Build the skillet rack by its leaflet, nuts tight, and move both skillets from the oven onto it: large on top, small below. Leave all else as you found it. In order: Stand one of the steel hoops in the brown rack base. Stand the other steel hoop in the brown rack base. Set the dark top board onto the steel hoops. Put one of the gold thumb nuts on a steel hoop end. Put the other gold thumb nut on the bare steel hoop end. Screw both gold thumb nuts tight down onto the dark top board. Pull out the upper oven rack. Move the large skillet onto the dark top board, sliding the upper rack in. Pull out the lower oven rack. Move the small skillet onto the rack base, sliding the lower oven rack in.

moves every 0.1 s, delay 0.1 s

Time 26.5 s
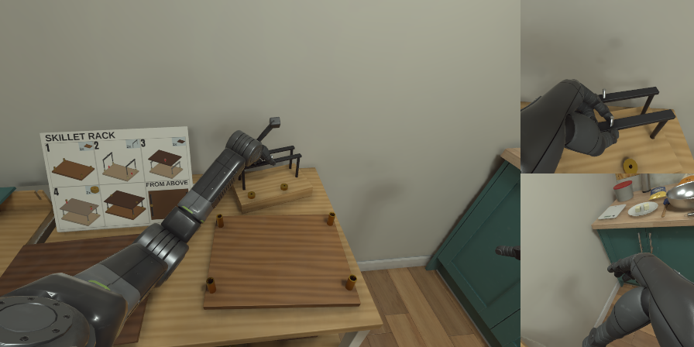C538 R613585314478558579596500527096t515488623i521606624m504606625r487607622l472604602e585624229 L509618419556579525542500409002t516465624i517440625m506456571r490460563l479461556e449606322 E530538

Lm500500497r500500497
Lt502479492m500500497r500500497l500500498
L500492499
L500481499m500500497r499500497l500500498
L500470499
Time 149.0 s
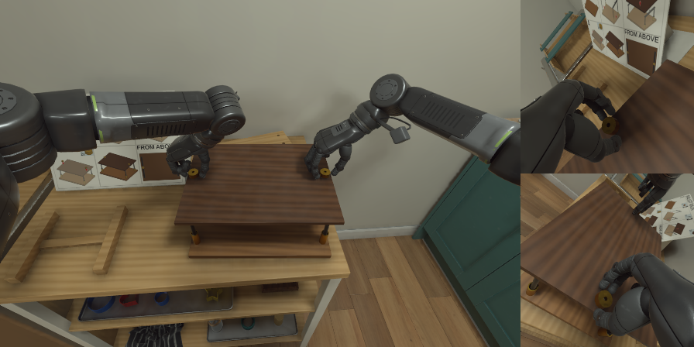C543 R542606365499600500400499496030t515525624i524569626m506570625r490540566l479539560e602554302 L459606365500600500597501475030t515475624i524431625m506431625r490460566l479461559e422541312 E500544

R500500500500503500500t500504500i500494499m500496500 L500499499500504500500t500495500i500504500m500505500
R499499499500504499500i500494500 L499499499500504500500i500504500m500505500
R499499498500506499500t500504500i500499500m500496500e504495497 L499499499500506500500t500496500i500504500m500505500
R499498499501515500500t500499500i500502500m500496500 L499499499500519499500t500499500i499500500m500501500
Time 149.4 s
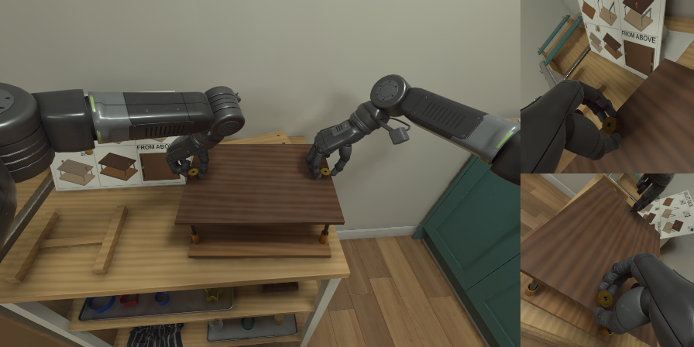C543 R542606365500600500400500501023t514527624i524564626m506566625r490540566l479539560e603554301 L459606365499600500595501470022t515472624i524435625m506435626r490460566l479461559e421540311 E500544

R500499499500526500500t502513497i499494498m500495498r500500498l500500499 L499499499500535499500t501485496i499506498m499507497r500500499l500500499e475491490
R499499498500533500500t503523492i498488496m499491496r500500497l500500497 L499499498500545500500t503472489i498513496m499513494r500500497l501500497
R499498498500536500500l501500497 L499498498500549500500t503467485i498515494m499516492
R499498498501536500500t503523491i498488496m499489495r500500497 L499499498500550500500t503471487i498514495m500515493r500500497
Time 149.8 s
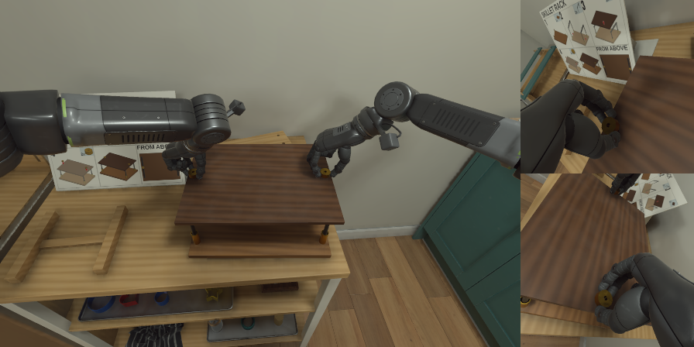C543 R542607366500600500409500542017t514531623i524563625m506564624r490540564l479539557e610550296 L459606365500600500564500423017t516468624i524436625m505436625r490460564l479461557e408538306 E500544

R498498499500535500500t504523491i498487496r500500497l501501497e507479492 L499498499500550500500t502472488i498515495m500516493r500500497l501499497e463499478
R498498499500534500500t504524491i498485496m500487495 L499498499500547500500t502473489i498514495
R499498499500534500500m500488495r500500497 L499498499500543499500t500480493i498510497m500512495r500500497
R499498499500535500500r500500497l500500498 L500498499500541499500t500485495i498508498m500509497r500500497l500500498e476504482
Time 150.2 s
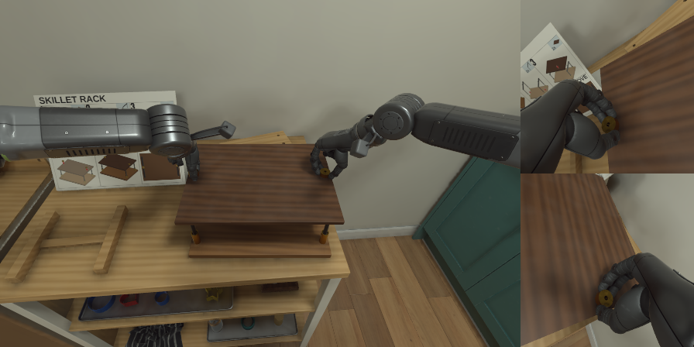C543 R542606366500600500434500575017t513531623i524562625m506563624r490540561l479540555e613542294 L459606365499600500510500401017t516468624i524437625m506436625r490460561l479460554e395538298 E500544

R499498499500536500500 L500498499500539499500i498507498l500500498
R499498499500538500500t505523492i497489496m500490496r500501497l500500498 L500498499501536500500t499487496i499506498m500508497r500499497
R499498499500540500500t505520493i497490496m500491496l500501498 L500499499501534500500t499488496m500507497l500499499
R499498499500543500500t505517495i498491497m500492497 L500498499500534500500l500499499
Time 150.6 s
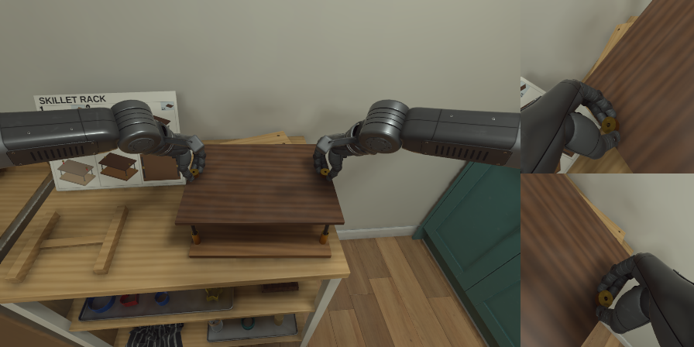C543 R542606365500600500486500599017t513531624i524562625m506563624r490541558l479540552e609539297 L459606365499600500453500412018t515469624i524437625m506436625r490459557l479460552e389540293 E500544

R499498500500545500500t505516495i498491497m500493497r499501499e472495520 L499498499500533500500t500487496r499499499
R499498500500546500500t504515495i499491497l500501499 L500498499500533500500t500484496m500508497l500499499
R500498499500547499500t504515496i498492498m500494498r499501499 L500498499500534500500t500483495i499507499r500499499
R500499500499549500500t504516495r500501499e461502522 L500498499500536500500m500509497r500499499e509517510
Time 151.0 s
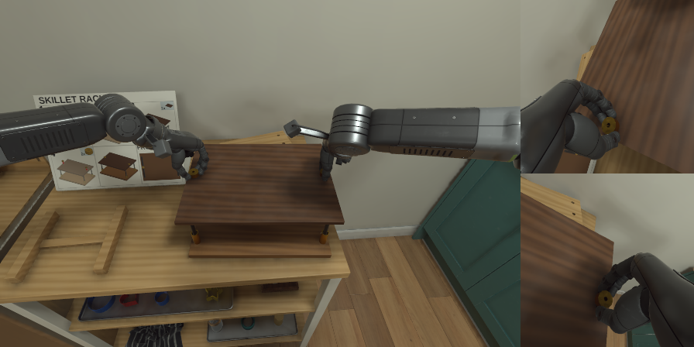C543 R542606366500600501548500588018t514530624i524562625m506563624r490542557l478541551e597538305 L458606365499600500418499442018t515469624i524437625m506436625r490458557l478459551e389546294 E500544

R500498500499550500500t504518494i498491497m500493497r500502499 L500499499500537499500t500482494i498508498m500509496r500498499
R500498499499551500500 L500499499500541500500m500510496
R500499499499548499500e460509516 L501499499500541500500t500483494e525511519
R499498499499532500500 L501498499501527500500t499487496i499506498m500507497
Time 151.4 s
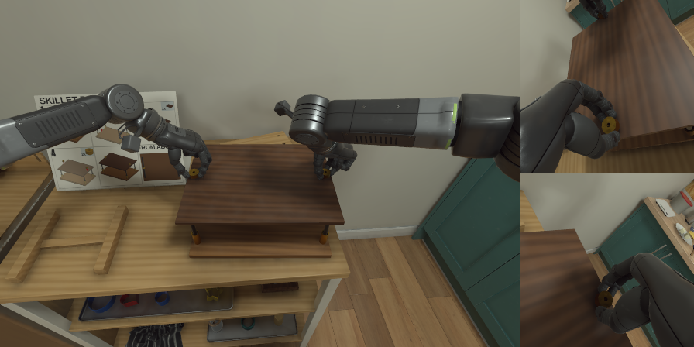C543 R542607366500600501589500545018t513530624i523562625m506563624r490543556l478541551e582541312 L458607365500600500401500486018t515469624i523437625m506436625r490457556l478458551e396552300 E500544

L501498499501512500500t500486496m500508497
R500498498t506519494m500492497 Lt500484495i499507498
Lt499486496i499506498m500507497
Rt506519494i498490497
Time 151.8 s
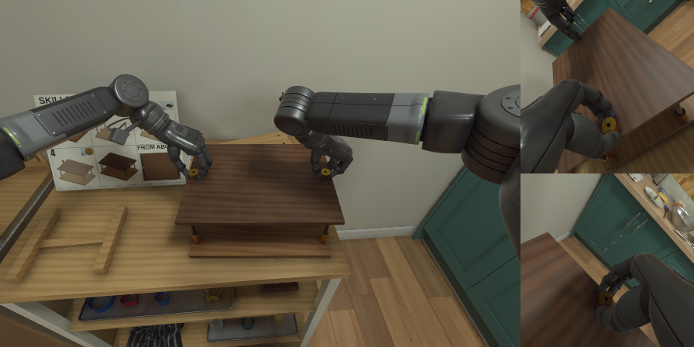C543 R542606366500600500596500527018t513530624i524562625m506563624r490543556l478541551e579541313 L458606365500600500400500503018t515470624i524437625m506436625r490457556l478458551e398552301 E500544

hold
hold
L501498499
hold
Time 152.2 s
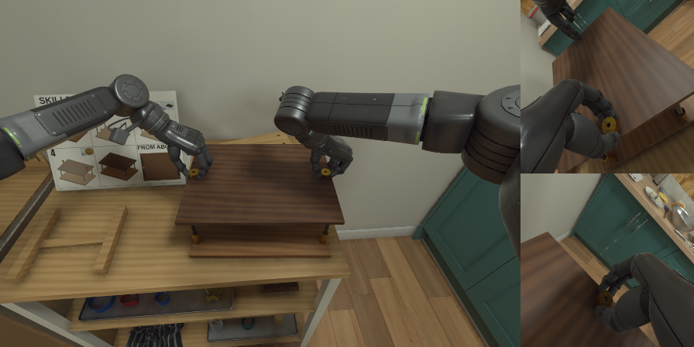C543 R542606366500600500596500527018t514530624i523563625m506563625r490543556l478541551e579541313 L458606365500600500400500503018t515470624i524437625m506436625r490457556l478458551e398552301 E500544

hold
R500499499500499500500t503510498i499494499m500496499 L501498499500498500500t500493498i499503499m500504499
R500499499500495500500t500499500i500499500m500499500 L501498499500495500500t500499500i500500501m500500501
R500499499499479500500i500501500m500501500 L501498499500484500500t500501500i500499500m500499500
R500499499499463501500t500499500i500502500m500502500 L501499499500472500500t500501500i500498500m500498500
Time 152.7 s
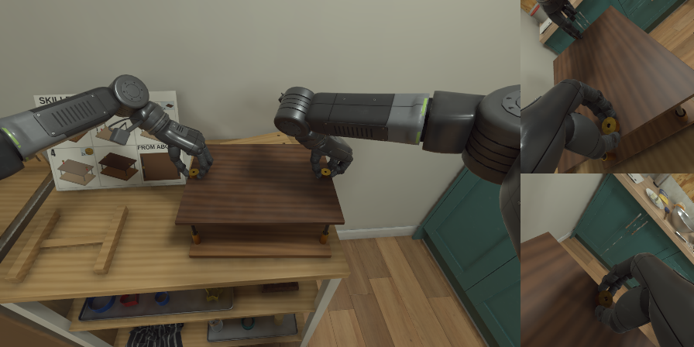C543 R542606366500600501595499532020t514529624i523563626m506564625r490543556l478541551e581541312 L459606365500600500400500498020t515471625i524436626m507436626r490457556l478458551e397552300 E500544

R500499498499453501500t500499500i500503500m500502500e536491485 L501499499500465500500t500501499i500498499m500498499e480488485
R501499498500450500500t500498500i500503500m500502500 L501499498500464500500t501502500i500497500m500497500
R501499498500450500500t500497499i500503499m500503499 L501498498500464500500t501503500i500496500m500497500
R501500498500451500500t500497500i500502500e538500478 L501499498500465500500i500498500m500497500r500501501l500501501e494479492
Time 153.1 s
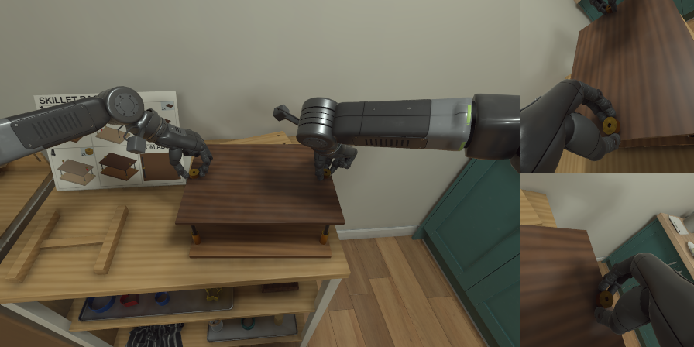C543 R541606366500600500555500584025t514527624i523567626m506567625r490543556l478541551e597539305 L459606365500600500412500452025t515473624i524434625m507433625r490457556l478458551e390546294 E500544

R502499499500454501500i500502500m500501500r500499502l500499502 L501499499500466500500t500502500i500498500r500501502l501503503
R502499499500457501500t501499500r500498506l500498505 L501499499500466500500r500502506l500502505
R501499499500460501500i500501500m500500501r500499504l500499504e523503483 L501499499500465500500r500501504
R501499499500462501500r500498506l501498503 L501499499500464500500r500502506l500500503
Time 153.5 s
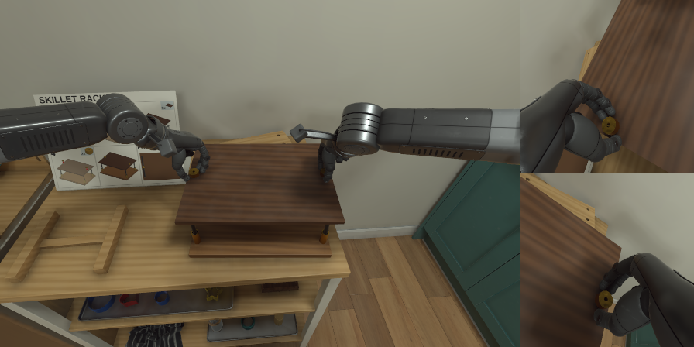C543 R541606366500600500494500600029t514525624i523569626m506569625r490542559l478540554e608539297 L459606365499600500445499417030t515475624i524431625m507431625r490459560l478461554e390537293 E500544

R501499499500464501500t501500501r500499505l501499504 L501499500501462500500r500501505
R501499499500465500500l501499504 L501498500501459500500l501500502
R501499499501466500500l500501503 L500498500501457500500e523495517
R501499500501467500500r500500501l500500501 L500499500500456500500r500500501l501500502
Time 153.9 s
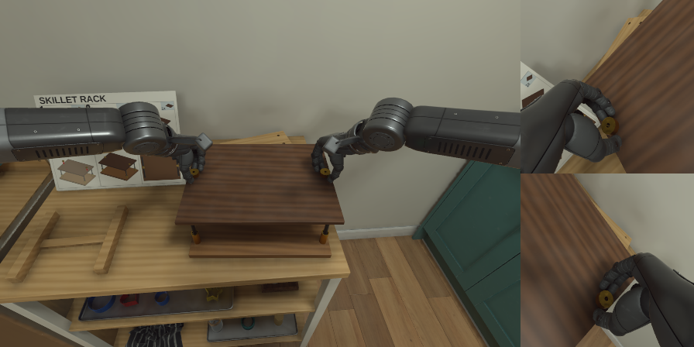C543 R542606366500600500442500581030t515525625i524569626m506569625r490541565l479539559e612541294 L459606365500600500503500400030t515476624i524431625m507431625r490460565l479461557e396535298 E500544

R501500499500467500500l500500501 L500499500500454500500l500500502
R500499499500466500500 L501499499500453500500e537498522
R499499498500464500500 L500499499500452500500
R500499499500463500500m500501500 L500499499500451500500
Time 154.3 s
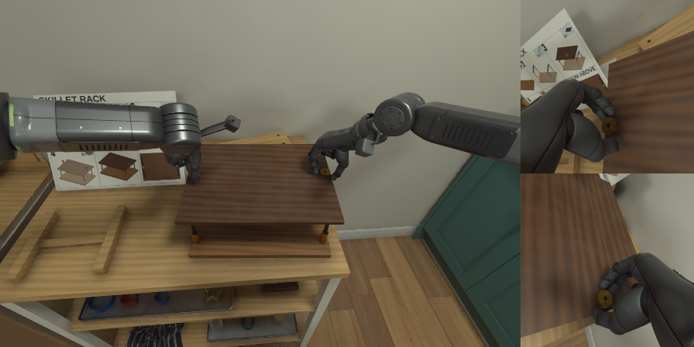C543 R542606366500600500414500551030t515525625i524569626m506569625r490540566l478539560e611548296 L459606365500600500556500417030t515476624i524431625m507431625r490460566l478461559e409535306 E500544

R499499499500460500500 L500500499500449500500e541507518
R499499499501460500500 L500499499500452500500
R498498499501473501500 L500499498499469500500
R499498498500488500500
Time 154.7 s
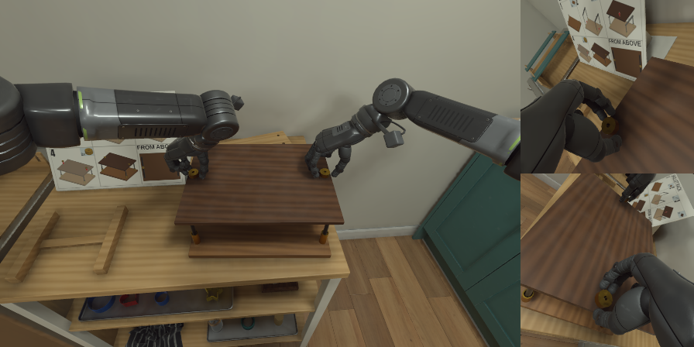C543 R542606366500600500400500500030t515525625i524569626m506570625r490540566l478539560e602554302 L459606365500600501595501470030t515476624i524431625m507431625r490460566l478461559e423538312 E500544

L498499498500498500500
hold
hold
R500500500500502500500t500506500i500495500m500495500 L500500500500502500500t500495500i500504500m500505500
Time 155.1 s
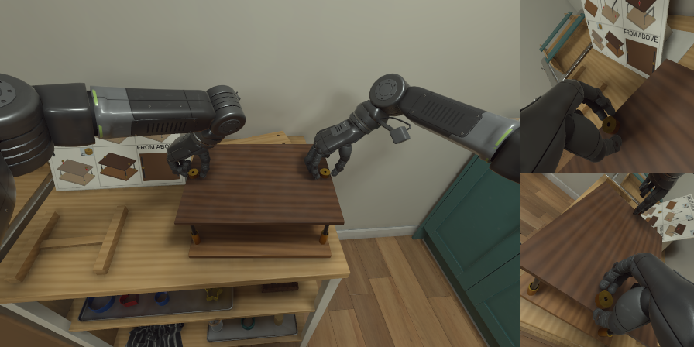C543 R542606365500600500400500495030t515525625i524569626m506570625r490540566l478539560e602554303 L459606365500600500597500475030t515476624i524431625m507431625r490460566l478461559e423538312 E500544

R500500500500504500500e501496500 L500500500500503500500
R500499500500504500500t500506500i500494500m500495500 L499499499500503500500i500504500m500505500
R499498499501506500500t500501500i500499500m500499500 L499498498500506500500t500496500i500504500m500500499
R499498498501515500500t501511496i499495498m500495498r500500499l500500499 L499498498500520500500t500494498i500502499m500504498
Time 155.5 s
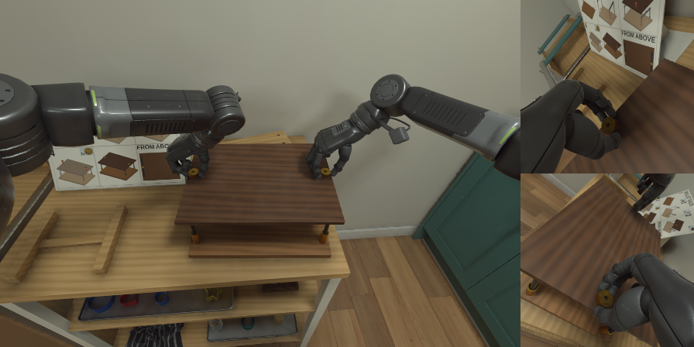C543 R542606366500600500400500501022t515528625i524565626m506565626r490540566l478539560e603552301 L459606365499600500595501470022t516471625i524435625m507434626r490460566l478461559e422537311 E500544

R499499498500526500500t502522492i499490496m499491496r500500497l501500497 L499499498500535500500t501480493i499509497m499511495r500500498l501500498e475491490
R499498498500533500500t502523491i499489496m499490495 L499499498500545499500t502471488i498513495m499516493r500500497
R499498499500536500500t503523492i498488497m499490496r500500497l501501497 L499498498500549499500i498513496l501499497
R498498499500536500500t504525490i498487496m500489495r500500497l501501497 L499498499500550499500t502472489i498514496m500516494r500500497e461498480
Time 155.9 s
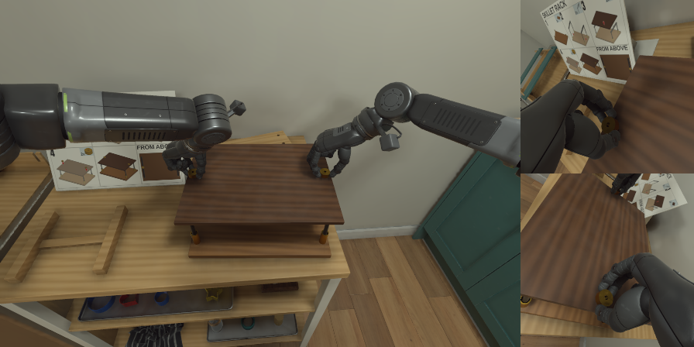C543 R542607365500600500409500542017t514532624i524564625m506564624r490540563l479539557e610549296 L459606365500600500563500423017t516468623i524437624m506436624r490460563l479461557e409535306 E500544

R498497499500535500500 L499498499500549500500t502471488r500500497l501500498
R499497499500534500500i498487495m500488495r500500497l500500498e501476496 L499498499500547500500t502470487i497514495m499516493l500500498e467501479
R499498499500534500500t504524491i497488496m500489496r500501497l500500498 L500499499501544499500t502473489i497512496m499514494r500500497l500500498
R499498499500535500500t504522492m500490496l500500498 L500499499501541499500t501476491i498510497m499512495l500500498
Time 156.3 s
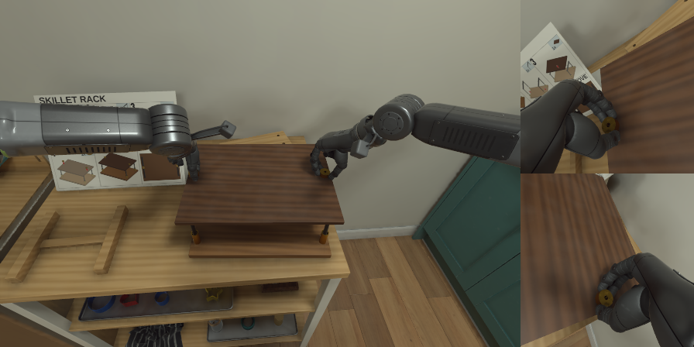C543 R542607365500600500439500579017t514532624i524563625m506564624r490541559l479540554e612540294 L459606365500600500502500400017t516469624i523437625m505436625r490460561l479460555e396536298 E500544

R499498499500536500500t504521493i498489497m500491497r500501497l500501498 L499498499500538500500t500479492i499508497m500510496r500499497l500499498e484501487
R499498500500538500500t504519494i498490497 L500498499500536500500t500481493l500499498
R499498500500540500500t504518494m499492497r500501498l500501499 L500499500500535500500t499483494i499507498m500509497r500499498l500499498
R499498500500542500500t504517494i498492497l500501499 L500499500500533499500i499506498m500508497
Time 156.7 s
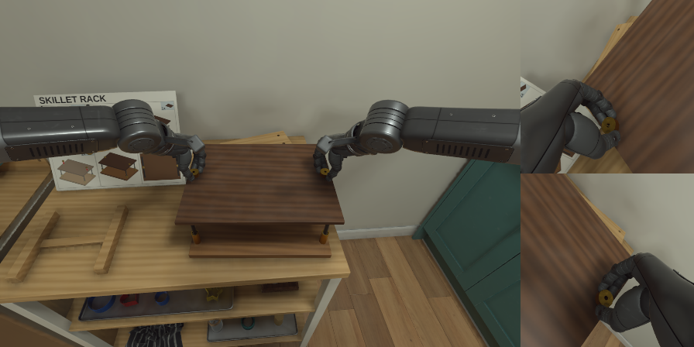C543 R542607366500600500487500599018t514531624i524563625m506564625r490542557l478541552e608537297 L459606365499600500453499412017t516469624i524437625m505436625r490459558l479459552e390537293 E500544

R499498500500545500500t504516495m499494498r499501499e471495520 L500498500500533500500r499499499l500499499
R499498500500547499500t504515496i499493498m500494498r499501499 L500499499501533500500t499481494i499507498m500508497
R500498500500547499500t505517495i499492498m500493498 L500499499501534500500
R500498500499549500500t505519494i499491497m500493497e460502522 L500498500500536500500t499479492i499508497m500510496r500499499
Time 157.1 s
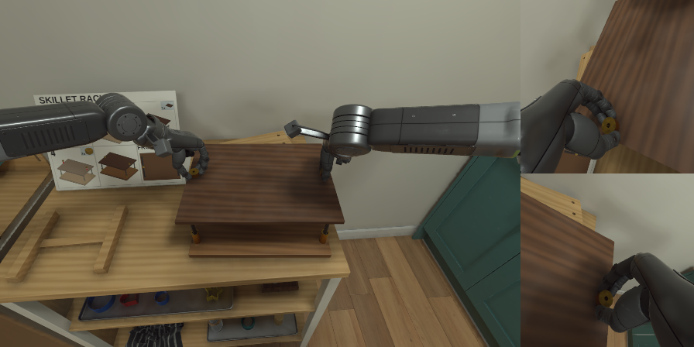C543 R542606366500600500540500592018t514530624i524563625m506564625r490543556l478541551e596535305 L459606365500600500422500437018t516469624i524437625m505437625r490458557l478458551e389543294 E500544

R500498500499551500500 L500498500499538500500
R500498500499551499500t504517495i498492498m500494498 L501499500500541500500t499480493m500509496r500499499
R500498500499548499500e461509515 L501498499500541500500m500510496e525512519
R500498499499531500500 L502498499500527500500t499478492i498509497
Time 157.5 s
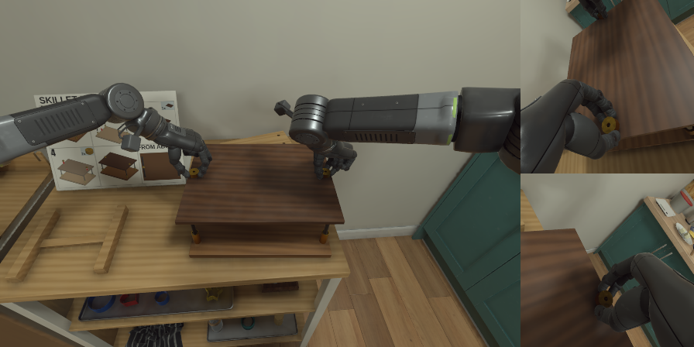C543 R542606366500600500593500538018t515530624i523563625m506563625r490543556l478541551e581538312 L458606365500600501400500493017t517469624i524437624m505436625r490458556l478458551e396551300 E500544

R500498499500513500500
Rt504515496i499493498m500494498
R500498498499501500500t504514496m500495498
Rt504513496i499494498
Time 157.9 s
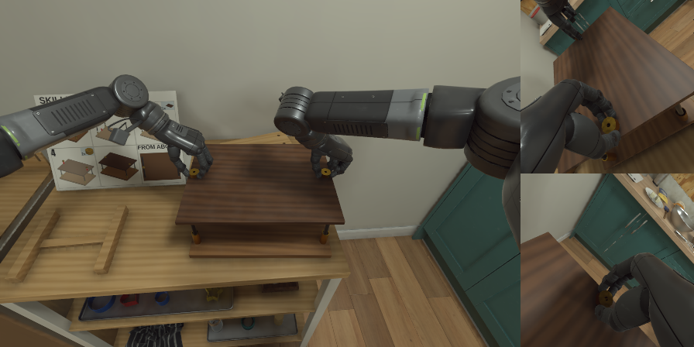C543 R542606366500600501596499527018t514531624i523563626m506564625r490543556l478541551e578539313 L458606365501600501400501502017t517469624i524437624m505437625r490457556l478458551e398551301 E500544

Rt504512497
Rt502506499i500497499m500498499 Lt498489497i499505499m500505498
R501499499500498501500t499500500i500499500m500499500 L501498499500499501500t499500500i500501500m500501500
R501499499500487501500t499499500i500501500m500501500 L501499499500490501500t500501500i500499500m500499500
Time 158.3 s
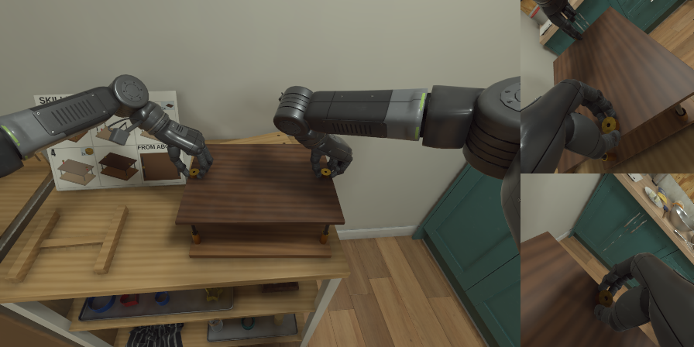C543 R542606366500600500596500527019t515530625i523564626m506565625r490543556l478541551e578539313 L459606365501600500400501502018t517469624i524437625m505436625r490457556l478458551e398551301 E500544

R501499499500470500500t500498500m500501500 L501499499499477501500t500501500i500498500m500498500
R501499499500457500500t500498500i500502500m500502500e532491487 L501499498499468500500t500501500i500497500m500497500
R501499498500452500500t500498500i500503500m500503500 L501499497500465500500t500502500i500497500m500497500e483485485
R501499497500450500500t500495500i500504500m500505500r500499504l500500502 L501499497500464500500m500497500
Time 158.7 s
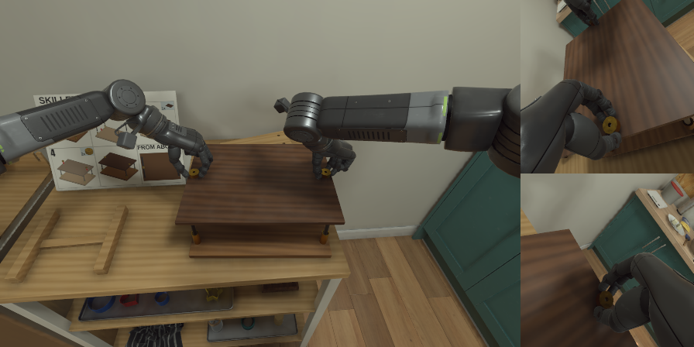C543 R541606366500600500575500566024t515528625i523566626m506566626r490543556l478541551e590536308 L459606365500600500405500469023t517472624i524434625m506434625r490457556l478458551e392547296 E500544

R501499497500450500500t500496500m501503500l500499503 L502498498501465500500t500503500i500499500r500501502l500501501
R502500498500452500500t500498500r500498507l501498506e537502478 L502499499500465500500t499502500r500501504l501502503
R502499499500454501500 L502499499500465500500t499502500i500499500m501499500l501503504e503474498
R502499499500458501500r500500504l500500503 L501499499500466500500r500501506l501501505e505482501
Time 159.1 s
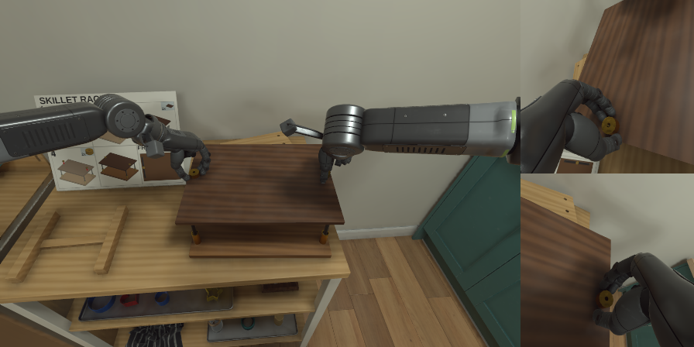C543 R541606366501600500516500599031t515524625i523569626m506570626r490541561l478540555e604536300 L459606365500600500431500428028t516475624i524432625m506431625r490459559l478460553e390538293 E500544

R501499500500461501500r500500502l500500502 L501499498500465500500t499501500e505493503
R501499500500463500500r500500502l500500502 L500499499500463500500r500501505l500500502
R500499499500465500500l501499502 L500498500500460500500r500500502l500500502
R501499499500467501500r500500502 L501498501501459500500r500500502
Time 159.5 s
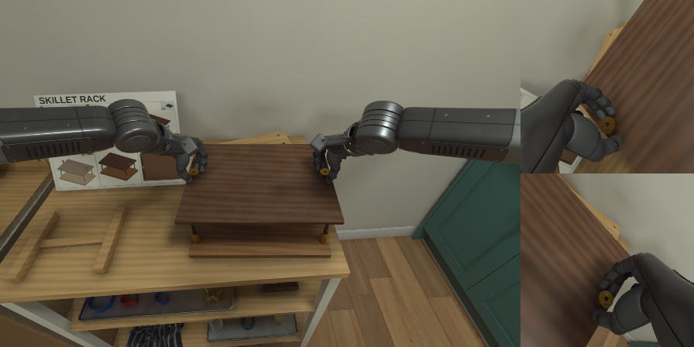C543 R541606366500600500457501590031t515524625i523569626m507570626r490541565l478539559e611537295 L459606365500600500480500402029t515475624i524431625m506431625r490460565l479461557e392536295 E500544

R501499499500467501500 L501499500501457500500l500500502
R501499500501467500500 L501499499500455500500r500500501e529496520
R500499499501467500500 L500499499500454500500
R500499499500466500500 L500499499500453500500e539498522
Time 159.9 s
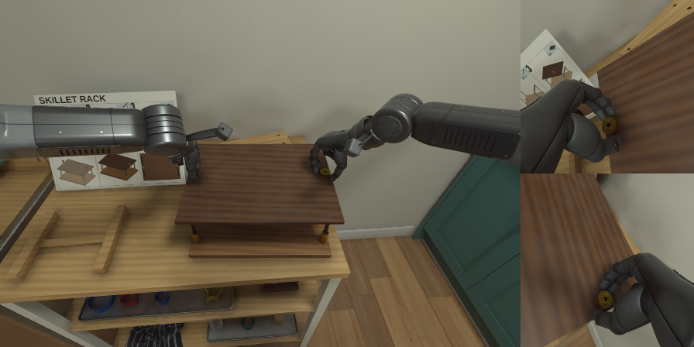C543 R542606366500600500425500566030t515524625i523569626m507570626r490541566l479539559e612543295 L459606365500600500534500406029t515475624i524431625m506431625r490460566l478461559e403535303 E500544

R500499499500463500500 L500500499500451500500
R500499499500461500500 L500499499499449500500e544502520
R499499499501458500500 L500500499499449500500
R498498499501465500500 L500499499500459500500e535505513
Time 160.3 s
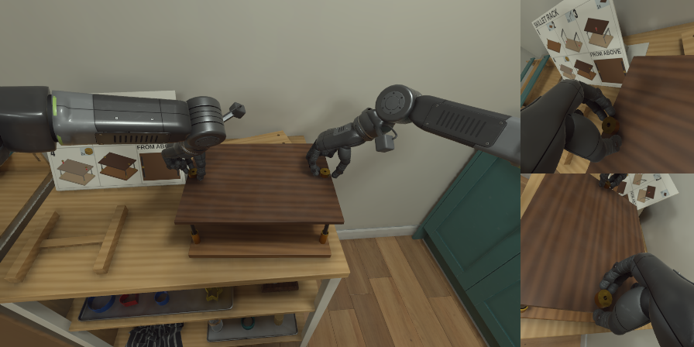C543 R542606366500600499402500520030t515524625i523569626m507570626r490541566l479539559e605551300 L459606365500600500586500449029t515475624i524431625m506431625r490460566l478461559e419536311 E500544

R499499498500481500500 L499500498500479500500
L499498498500494500500
hold
hold
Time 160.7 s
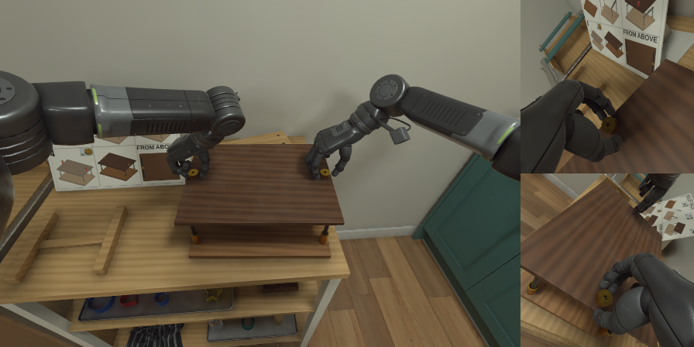C543 R542607365500600499400500496030t515524625i523569626m507570626r490541566l479539559e602552302 L459606365500600500597500475029t515475624i524431625m506431625r490460566l478461559e424537312 E500544

hold
hold
R499500501 L498500500
L498500500
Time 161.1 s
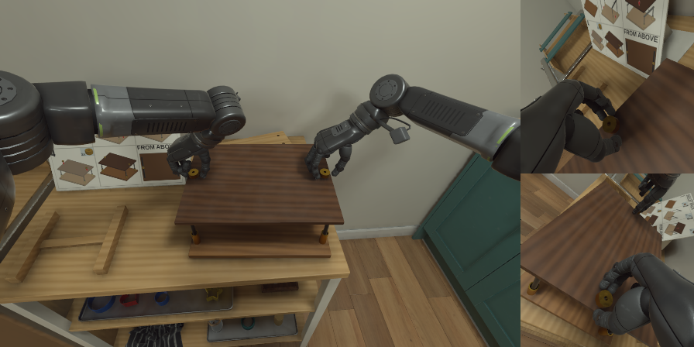C543 R542607366500600500400500496030t515524625i523569626m507570626r490541566l479539559e602552302 L459606365500600500597500475029t515475624i524431625m506431625r490460566l478461559e424537312 E500544

hold
hold
hold
R500499499500501500500t500504500i500496500m500497500 L499499499500501500500t500498500i500501500m500503500
R500499499500503500500t500507500i500494500m500494500 L499499500500503500500t500495500i500503500m500505500
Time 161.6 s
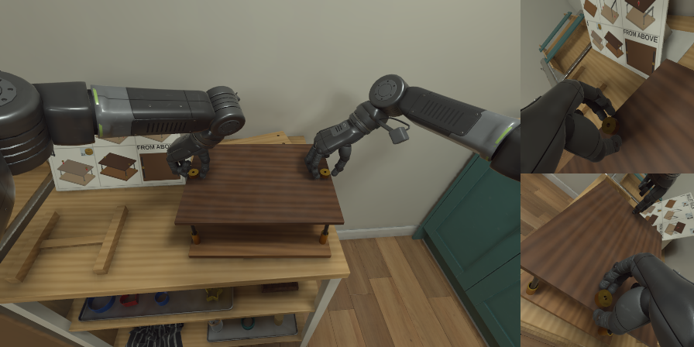C543 R542607366500600500400500496030t515524625i523569626m507570626r490541566l479539559e602553303 L459607365500600500597500474029t515475624i524431625m506431625r490460566l478461559e423537312 E500544

R499499499500504500500i500494500 L499499499500504500500
R499499499501505500500i500499500m500494500 L500499499500506500500t500496500i500503500m500505500
R499499499501514500500t501507498i500496499m500498499r500500499e510494493 L500499499500519500500t500501500i500503500m499500500
R500499499500525500500t502515495i499492497m499495497r500500497l500500498 L499499499500534500500i500503501
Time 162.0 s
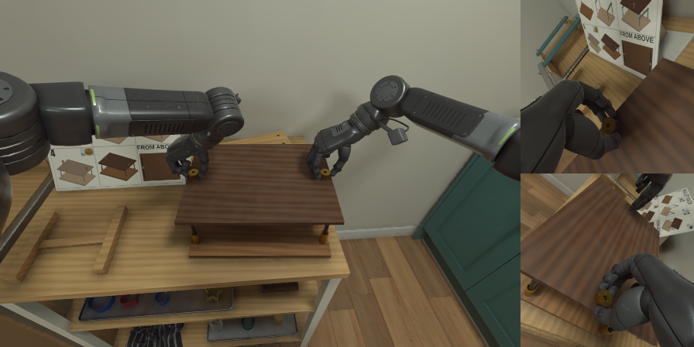C543 R542607366500600500400500503021t515529625i524565626m507564626r490541566l479539559e604552301 L459607365499600500594500467022t515471624i524435625m507435626r490460566l478461559e421536311 E500544

R500499498500533500500t502512496i499493498m500498498l501500497 L499499498500545499500t500494499i499501500m500504499e464493485
R499498498500536500500t502511497i499492498m500496499r500500497 L499499498500549499500t501479494i499507498m500511496r500500498l501500498
R498498499500536500500t502513497i499490498m500495499r500500497l501501497 L499499498500550500500t503468487i498513495m500517493r500500497e462495480
R498498499500535500500t503516496i498489497m500493498 L499499499500549500500t503468486i498514494m499517492l501499497
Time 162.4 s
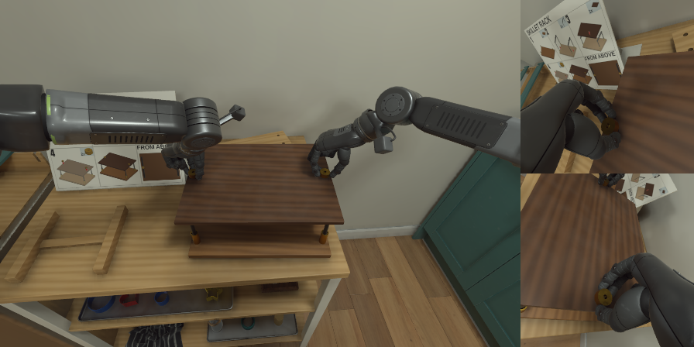C543 R542607366500600500415500553018t514531624i524565626m506563625r490541562l479539556e611545295 L459607365500600500549500413017t517469624i524438625m506436625r490460564l479461558e406534304 E500544

R498498499500535500500t503517495r500500497l500500498e500474496 L498499499500547500500t501471488i498513495r500500497
R498498499500534500500t504515495i498491497m500495498r500501497l500500498 L498499500500544499500t500474490i498511496m499516493r500500497l500500498
R498499499500534500500t504512497i499493498m500497499l500500498e496489502 L498498500501541499500t499476491i498510497m501515494l500500498e477504483
R498499499500536500500r500501497l500501498 L498498500501538499500t498478492i499509498m501513495r500500497l500500498
